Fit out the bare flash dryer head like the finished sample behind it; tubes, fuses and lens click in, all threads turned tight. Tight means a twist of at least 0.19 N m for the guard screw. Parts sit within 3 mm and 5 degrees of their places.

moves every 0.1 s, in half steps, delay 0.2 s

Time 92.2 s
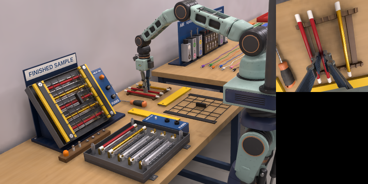C522 R494671696500600501557500582012e548556641

R535456408499482498500
R535460401499480498500
R531462398499476498500
R527466399497474499500
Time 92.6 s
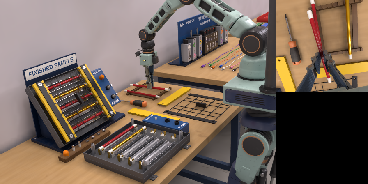C522 R501661678499600501546499589012e553536630

R523468396497474499500
R520472396499472498500
R515476395499470498500
R510478395499470498500
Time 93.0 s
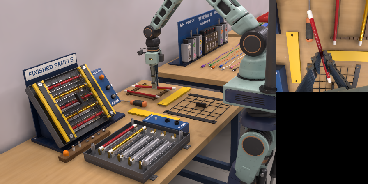C522 R506654655499600501528500596012e559522619

R507480393499468498500
R502484393499466498500
R497490392499466498500
R493492389499464498500
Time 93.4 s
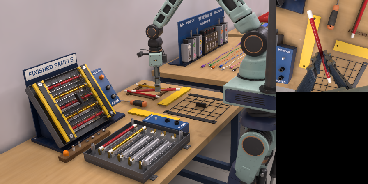C522 R508650632499600501504499600012e563515608

R489496391497464499500
R486500389498464501500
R482504394500466500500
R476506393499464498500
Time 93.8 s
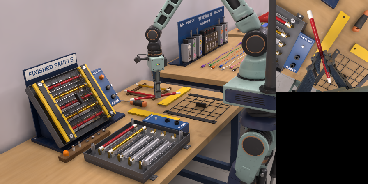C522 R506649608500600500476500597012e563512599

R473510395497464499500e474512462
R471516396498466501500e470516460
R467518396499466503500
R465520397500466500500
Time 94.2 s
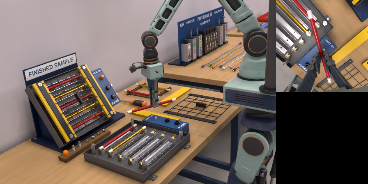C522 R500651584500600500452500587012e558515591

R461522399498466501500
R460526400498468501500
R457530404498470501500
R458532409498472501500
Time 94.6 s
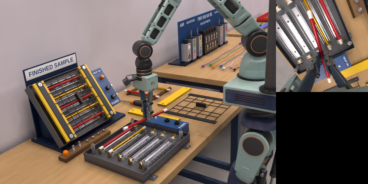C522 R492656562500600500431500572012e548522582

R467530431498478501500
R478524457499486503500
R489512479
hold
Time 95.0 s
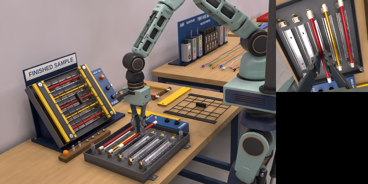C522 R484663547500600500420500560012e540530576

hold
hold
R498514501
R498528501
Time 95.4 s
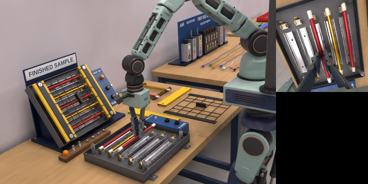C522 R484663546500600500420500559012e540531575

R498528501
R498520501
R500516500
R500518500
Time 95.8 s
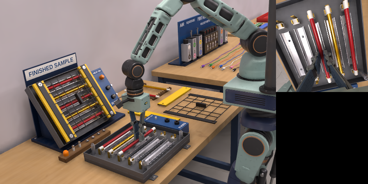C522 R484668546500600500420500559012e538534575

R500518500
R500524500
hold
hold
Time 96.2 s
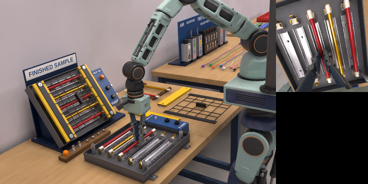C522 R484669546499600500420500559012e537535574

R501512502
R501500502
R501496502
hold
hold
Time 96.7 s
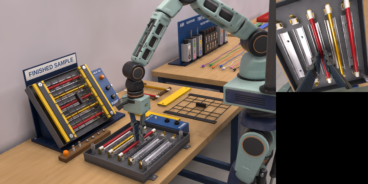C522 R484669546499600500420500559012e538534574

R498496501502500499510
R498496501502500499508
hold
hold
R501490502
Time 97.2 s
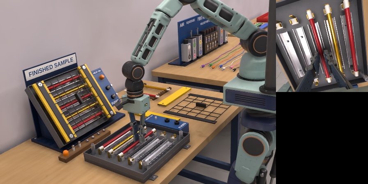C522 R484669546500600500420500559020e538534574

R502472503
R504462526500506500500
R508464563500516500500
R513472593499524498504
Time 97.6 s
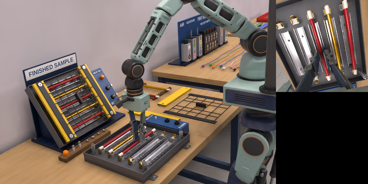C522 R484665547500600500420500560020e540531576

R513476605499528498500
R514480607500530500500
R514484607500532500500
R514488607500532500500
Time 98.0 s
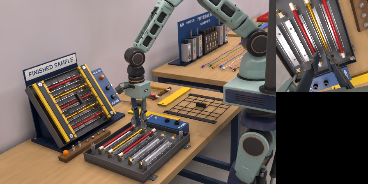C522 R486658567500600500432500573024e546524586

R514492607502532499500
R514494607502532499500
R515496608499532498500
R514500607500532500500
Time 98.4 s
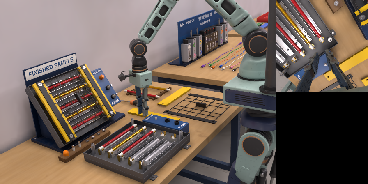C522 R489656590500600500452500588024e550521596

R512502608502534499500
R513504605502534499500
R512506608500534500500
R513508609500534500500
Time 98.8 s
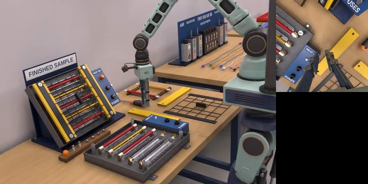C522 R493656613500600500475500597024e552522605

R514508607500532500500
R511508606501530502500
R513510605503530501500
R512512608502530499500
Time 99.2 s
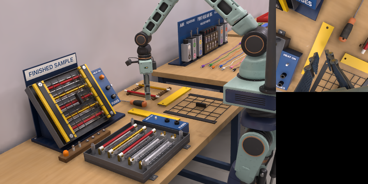C522 R496658637500600499500501600024e553525615

R511512606500530500500
R513512605500528500500
R513510605501526502500
R511510606503526501500
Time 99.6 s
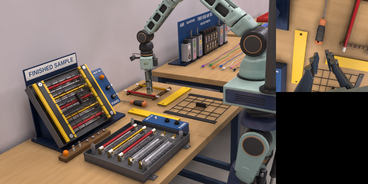C522 R498660661500600499523501597024e553532626

R511510606502524499500
R511510606500524500500
R512510610501524502500
R512508608501522502500
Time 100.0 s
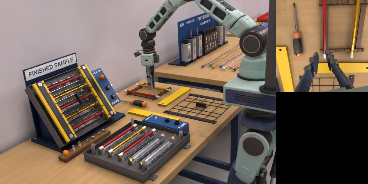C522 R501662684501600499541500591024e553542636

R510506604501520502500
R509506591503516501500
R508508566503510501500
R503506538503506501500
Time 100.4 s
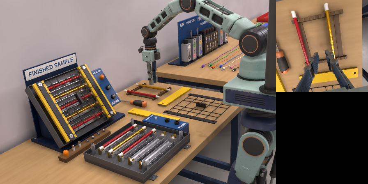C522 R504664707500600499555501583024e554557647

hold
hold
R499500498
hold
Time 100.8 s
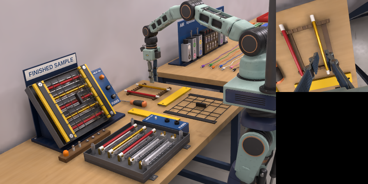C522 R504665714500600500558500581024e554561649

R500510500
R500526500
R500538500
R499540498
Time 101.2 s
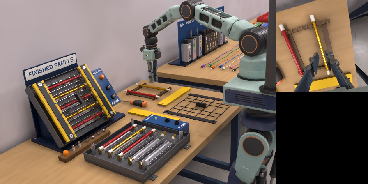C522 R505667714500600500558500581024e554562649

R499534498
R500524500
R500512500
hold
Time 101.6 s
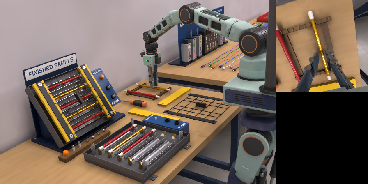C522 R504674713500600500558500581024e553567650

R500500500
R500500500500500500476
hold
hold
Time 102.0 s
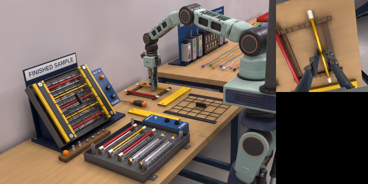C522 R504675713500600500558500581023e553567650

hold
hold
hold
hold
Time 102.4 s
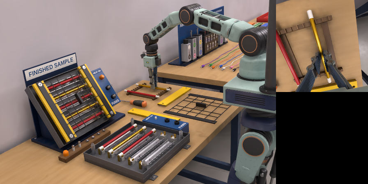C522 R504675713500600500558500581012e553567650

hold
R501482494
R503464482500496500500
R508458448500488500500
R514466416499482498500
R516470401499478498500
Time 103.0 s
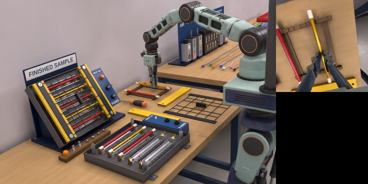C522 R505671711500600501556500583012e554557647

R516472396499476498500
R512476394497474499500
R511478397497474499500
R510480398499474498500
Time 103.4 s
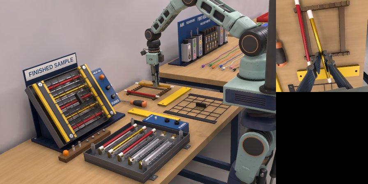C522 R508664689500600501542499591012e557538636

R508478394499472498500
R506480395499472498500
R504480396497470499500
R502482396499470498500
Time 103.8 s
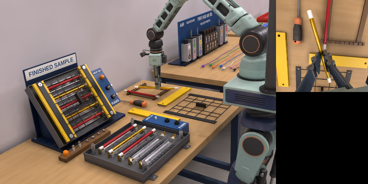C522 R510659664500600501519499598012e560526625

R500482397499470498500
R499484395499470498500
R497486396499470498500
R496486394497468499500
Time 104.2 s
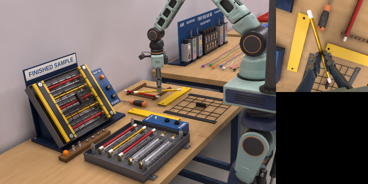C522 R510655643500600501499499600012e562518614

R493488394497468499500
R492490395500470500500
R489494399500470500500
R489496394497470499500
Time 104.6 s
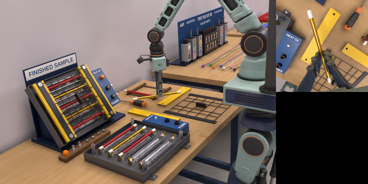C522 R509653620500600500476500597012e563514605

R487496395497470499500
R486500393500470500500
R484502395500472500500
R484506397498474501500
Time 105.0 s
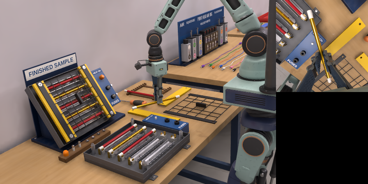C522 R506652597500600500454500589012e561513596

R482508398497474499500
R479512398500474500500
R477514394500474500500
R477518397498476501500
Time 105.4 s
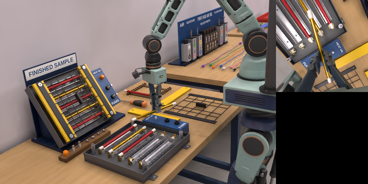C522 R502653575501600500437500578012e556516588

R477520401498480501500
R477526401498482501500
R477528406498482501500
R484526432498488501500
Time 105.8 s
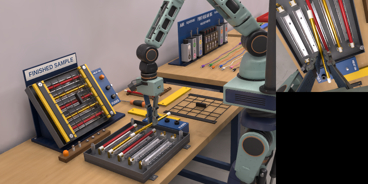C522 R497657552501600500425500566012e548522578

R490522457498494501500
R494514478
hold
hold
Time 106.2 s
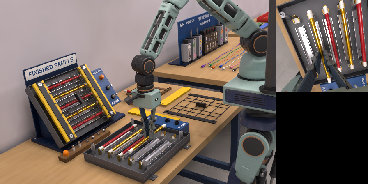C522 R494663539501600500420501560012e543528572

hold
R503514501500498500500
R503526501
R500528500
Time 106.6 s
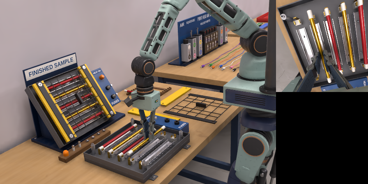C522 R494663539500600500420501560012e543528572

R498520501
R500518500
R500516500
R500516500
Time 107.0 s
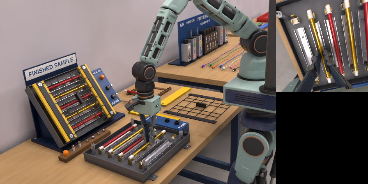C522 R494669539501600500419501559012e540531571

R500524500
hold
hold
R500510500
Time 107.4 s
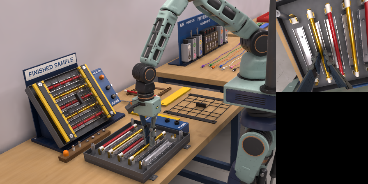C522 R494669539500600500419500559012e540532571

R500500500
R500496500
hold
hold
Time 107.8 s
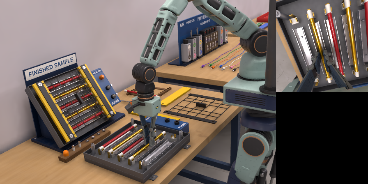C522 R494669539500600500419500559012e541531571

R501496502500500500510
R501496502500500500508
hold
hold
R500490500
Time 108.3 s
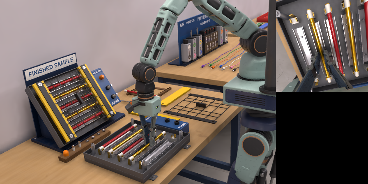C522 R494669539500600500419500559020e541531571

R500472500
R498462523500506500500
R496466561502516499500
R492472590500524500504
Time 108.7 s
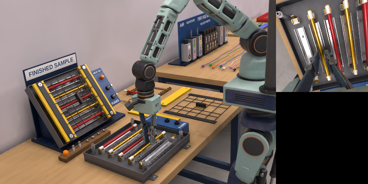C522 R494665539500600500420500559020e543528573

R492480601500528500500
R490486605500528500500
R491490600499528498500
R491492604500530500500
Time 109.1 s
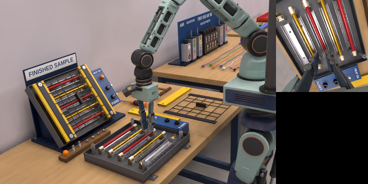C522 R492659559500600500432500573024e547523583

R491494604500530500500
R491496604502530499500
R491498604502532499500
R493500603500532500500
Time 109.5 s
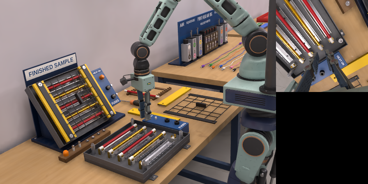C522 R491657582500600499450501587024e549522593

R494500605500532500500
R494502605502532499500
R492504601503532501500
R493506603501532502500e496514531
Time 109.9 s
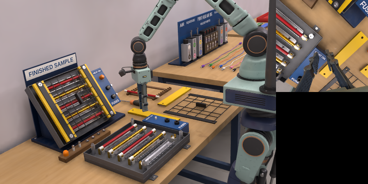C522 R489657605500600499472501596024e550523602

R495504606500534500500
R495506606500534500500
R496508604501532502500
R497508603501530502500
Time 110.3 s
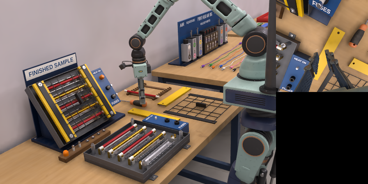C522 R488658627501600499497501600024e548528611

R498508604502532499500
R498510604502532499500
R498510604501532502500
R500510606501532502500
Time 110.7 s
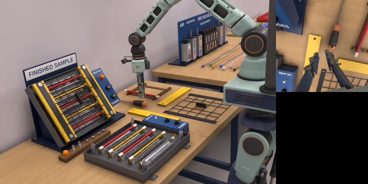C522 R487660650501600500521500598024e547534620

R500510606501532502500
R498512604500530500500
R502512602502528499500
R503512589503524501500
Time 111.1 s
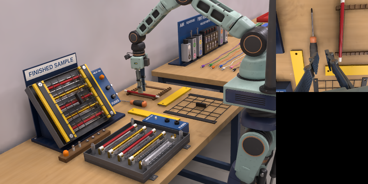C522 R487662673500600499544501590024e546545630

R502512560501516502500
R501508537501510502500
R499504514
hold
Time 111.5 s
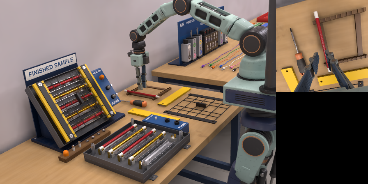C522 R488665689500600499557500582024e546555637

hold
hold
R500518500
R502534499
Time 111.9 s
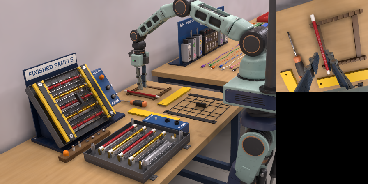C522 R488665690500600500558500581024e546554637

R502542499
R500538500
R500528500
R498516501
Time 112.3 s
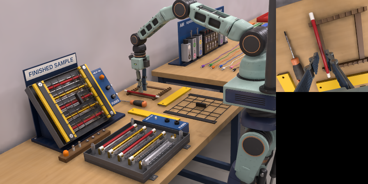C522 R488672690500600500558500581024e544559638

R500508500
hold
hold
R500498500500500500476
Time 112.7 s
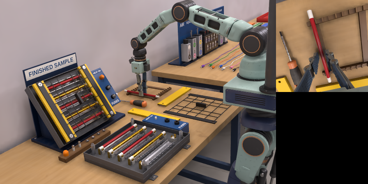C522 R488676690500600500558500581024e544560639

hold
hold
hold
hold
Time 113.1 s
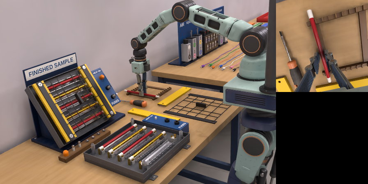C522 R488675690500600500558500581012e544560639

hold
hold
hold
R503482493
R510464482500498500500
